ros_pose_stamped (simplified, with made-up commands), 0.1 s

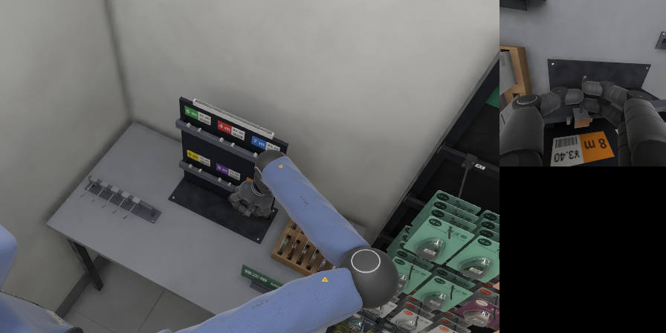R 771 -230 151, 7 21 -98, -3 98 20, 0, tips 0 -10 157, 15 8 159, -15 8 159. Base. Camera 31 -492 1533, 53 20 -82, 45 -89 8
pose: {position: {x: 0.7712, y: -0.2299, z: 0.1515}, orientation: {x: -0.010, y: 0.994, z: 0.103, w: 0.038}}
gripper: {position: 0.0000}
thumb: {thumb_x: 0.0000, thumb_y: -0.0104, thumb_z: 0.1575}
index: {index_x: 0.0152, index_y: 0.0082, index_z: 0.1590}
middle: {middle_x: -0.0152, middle_y: 0.0082, middle_z: 0.1588}
base: {forward: 0.0000, left: 0.0000, turn_left: 0.000}

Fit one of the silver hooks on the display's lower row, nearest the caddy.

pose: {position: {x: 0.7728, y: -0.2299, z: 0.1422}, orientation: {x: -0.010, y: 0.994, z: 0.102, w: 0.037}}
thumb: {thumb_x: 0.0000, thumb_y: -0.0124, thumb_z: 0.1585}
index: {index_x: 0.0152, index_y: 0.0092, index_z: 0.1600}
middle: {middle_x: -0.0152, middle_y: 0.0092, middle_z: 0.1599}
base: {forward: 0.0001, left: 0.0000, turn_left: 0.001}
